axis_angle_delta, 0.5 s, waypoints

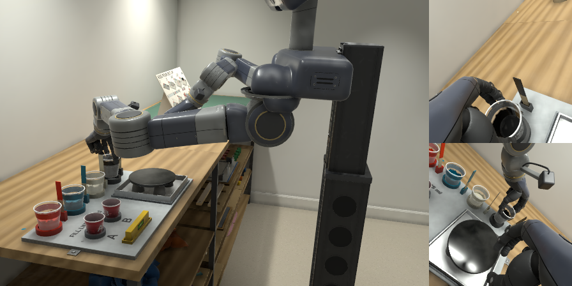R 396 -79 172, 0 0 -100, 99 11 0, 33, tips 15 23 125, 24 71 126, 7 70 125, -10 40 66, -21 39 59. L 615 -66 94, -13 -19 -97, -82 57 0, 51, tips 15 -13 124, 23 -79 125, 6 -79 125, -11 -43 56, -22 -42 51. Base. Camera 6 1075 538, 21 -93 -29, -97 -23 4

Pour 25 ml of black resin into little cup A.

right position: 0.0 0.0 0.0; gripper: 3.3; thumb: 0.0 0.0 0.0; index: 0.0 0.0 0.0; middle: 0.0 0.0 0.0; ring: 0.0 0.0 0.0; little: 0.0 0.0 0.0
left position: -0.1 0.0 -2.1; gripper: 3.6; thumb: 0.0 -1.1 -0.1; index: 0.0 0.5 0.0; middle: 0.0 0.6 -0.1; ring: 0.0 0.0 0.0; little: 0.1 0.1 0.1
base: 0.0 0.0 0.0
